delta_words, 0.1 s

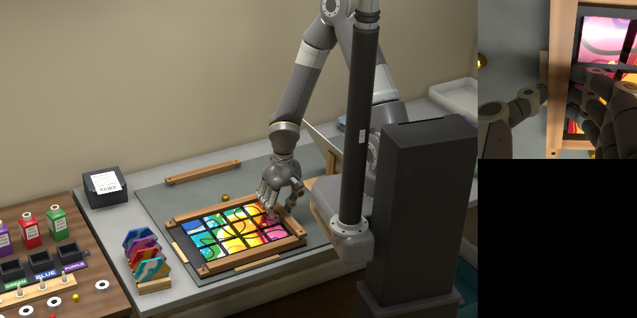R 116 1301 1827, -1 100 0, -89 -1 -45, 20, tips 0 -23 175, 30 21 178, 0 21 178, -30 21 178. Base. Camera 1363, 0 52 85, 100 1 0

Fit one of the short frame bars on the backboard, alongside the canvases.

R up 1 close 13 B500500500
